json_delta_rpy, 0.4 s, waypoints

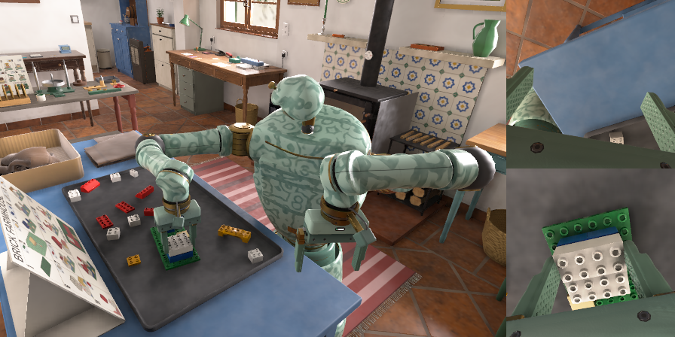R 553 -202 54, 1 -1 -100, 81 -58 1, 62. L 567 197 183, 1 0 -100, 53 -85 1, 110. Base. Camera 1105 281 664, -80 -39 -46, -46 89 4

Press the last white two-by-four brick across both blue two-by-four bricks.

{"right": {"position": {"x": -0.3, "y": -0.4, "z": -17.6}, "rotation": {"roll": -0.1, "pitch": 0.4, "yaw": 0.1}, "grip": 0.48}, "left": {"position": {"x": 0.8, "y": -0.3, "z": -0.7}, "rotation": {"roll": 0.0, "pitch": 0.1, "yaw": 0.0}}, "base": {"forward": -0.1, "left": -0.1, "turn_left": 0.0}}
